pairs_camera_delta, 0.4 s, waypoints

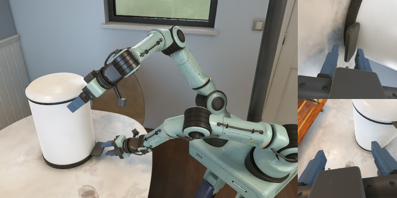R -227 2 812, -72 47 51, 29 -47 84, 94. L -199 235 1141, -82 21 53, -40 -87 -28, 36. Camera 1570, 1 -87 -49

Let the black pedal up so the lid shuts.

R: position x=+0 y=+0 z=+0 rotation rx=+0.0 ry=+0.0 rz=-0.1 | L: position x=+47 y=-60 z=-57 rotation rx=+0.0 ry=-0.1 rz=+0.0 grip=+46
